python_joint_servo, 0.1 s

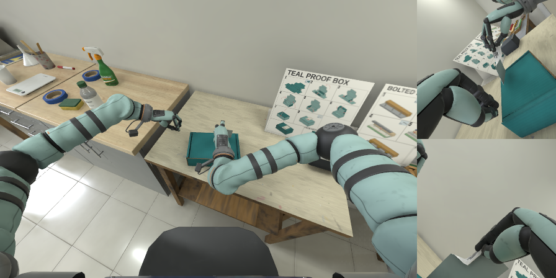R joints 71 31 -97 116 102 138 -125, 479 -37 176, 82 -3 -58, 58 -2 82, 0, tips 8 38 103, 15 36 103, 3 45 105. L joints 52 54 -51 88 134 -54 -47, 514 126 143, 8 -38 -92, -20 90 -39, 0, tips 12 -34 103, 18 -41 105, 4 -41 104. Torso joints 309. Base. Head 0 48. Camera 104 1 592, 62 0 -78, 0 -100 0
right.servo_j([1.243, 0.540, -1.688, 2.028, 1.781, 2.406, -2.176])
right.gripper.move(0.000)
right.move_thumb(0.008, 0.038, 0.103)
right.move_index(0.015, 0.036, 0.103)
right.move_middle(0.003, 0.045, 0.105)
left.servo_j([0.901, 0.949, -0.885, 1.530, 2.341, -0.937, -0.818])
left.gripper.move(0.000)
left.move_thumb(0.012, -0.034, 0.103)
left.move_index(0.018, -0.041, 0.105)
left.move_middle(0.004, -0.041, 0.104)
torso.move(0.309)
base.move(0.000, 0.000, 0.000)
head.move(0.001, 0.836)

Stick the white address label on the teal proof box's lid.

right.servo_j([1.247, 0.547, -1.697, 2.023, 1.800, 2.366, -2.137])
right.move_thumb(0.020, 0.049, 0.098)
right.move_index(0.016, 0.029, 0.100)
right.move_middle(0.004, 0.039, 0.101)
left.move_thumb(0.012, -0.037, 0.102)
left.move_middle(0.004, -0.040, 0.104)
head.move(0.004, 0.836)
